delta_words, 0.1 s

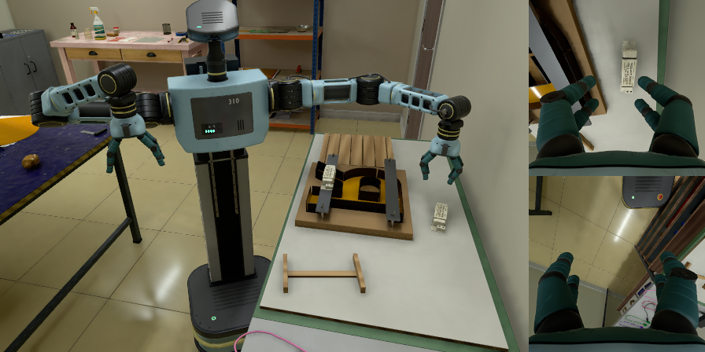R -357 478 918, 0 100 0, 97 0 24, 112, tips 19 -66 131, 19 66 131, -19 66 131, -19 -66 131. L 525 631 1061, -1 100 0, 90 1 -43, 54, tips 19 35 131, 19 -35 131, -19 -35 131, -19 35 131. Base. Camera 794, -2 50 86, 100 3 0

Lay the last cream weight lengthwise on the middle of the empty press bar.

R right 0r500500500 L right 1 down 4 near 1 tipaway 0 open 1t500499500i500500500m500499500r500500500 B500500500
